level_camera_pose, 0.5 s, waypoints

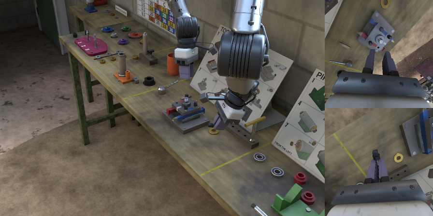R 187 716 986, -35 93 10, -24 -19 95, 6. L 86 630 1186, 3 97 -24, -48 -19 -85, 22. Base. Camera 818, 0 55 84, 100 1 0
R547679496465593510476481595006 L522657547503597476452481415022 B500500500

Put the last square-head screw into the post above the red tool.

R539670506446579530525481595000 L520650541516591462501461408022
